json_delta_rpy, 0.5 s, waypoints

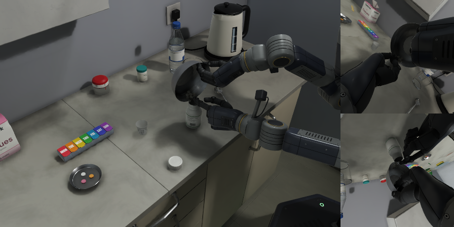R 463 -352 961, 48 -87 -7, 57 37 -73, 0, tips 15 39 124, 20 53 125, 4 51 124, -13 51 121, -27 53 109. L 442 -300 860, -15 -96 -24, -99 16 0, 0, tips 33 -78 94, 29 -110 121, 5 -40 64, -10 -38 58, -22 -37 55. Camera 765 431 1475, -18 -74 -64, -97 25 -2

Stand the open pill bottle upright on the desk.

{"right": {"position": {"x": 0.1, "y": -0.4, "z": 2.3}, "rotation": {"roll": -0.4, "pitch": 3.1, "yaw": 0.0}, "thumb": {"thumb_x": -1.7, "thumb_y": 20.2, "thumb_z": -8.1}, "index": {"index_x": -0.9, "index_y": -11.8, "index_z": -5.2}, "middle": {"middle_x": 0.9, "middle_y": -3.2, "middle_z": -1.7}, "ring": {"ring_x": 0.5, "ring_y": -1.1, "ring_z": -0.3}, "little": {"little_x": 0.5, "little_y": -1.2, "little_z": -0.4}}, "left": {"position": {"x": 3.4, "y": -5.5, "z": 7.1}, "thumb": {"thumb_x": -0.1, "thumb_y": -0.2, "thumb_z": 0.2}, "index": {"index_x": 0.1, "index_y": -0.2, "index_z": 0.1}, "middle": {"middle_x": 0.0, "middle_y": 0.0, "middle_z": -0.1}, "ring": {"ring_x": -0.1, "ring_y": -0.1, "ring_z": -0.2}, "little": {"little_x": 0.4, "little_y": -0.1, "little_z": 0.6}}}
